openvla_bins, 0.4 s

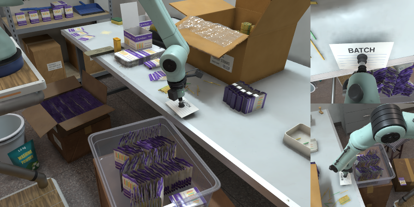R 101 12 1017, 20 80 56, 60 35 -72, 0. Camera 1328, 0 -84 -55

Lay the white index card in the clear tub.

108 127 79 128 145 111 0
